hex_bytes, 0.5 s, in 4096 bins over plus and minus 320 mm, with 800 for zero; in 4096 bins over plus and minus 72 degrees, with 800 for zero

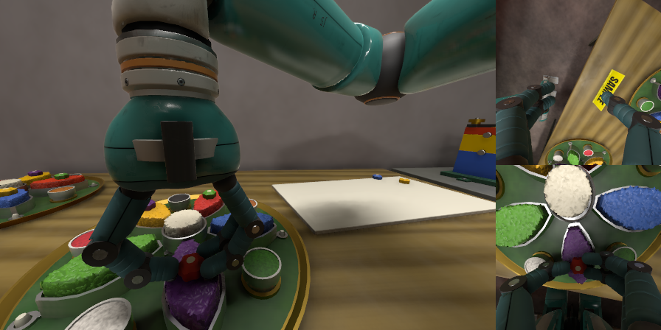R -51 130 125, 0 100 1, 93 0 36, 15, tips 0 -19 130, 12 13 131, -12 14 131. L -482 16 -10, -1 100 0, -43 0 90, 70, tips 0 44 145, 12 -43 146, -12 -43 147. Base. Camera 170, 0 23 97, 100 0 0

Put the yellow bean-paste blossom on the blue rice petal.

8048087C5800800800B758007C27FD80085F80380084A805800800800800800800725800800800800800800800800800800800800
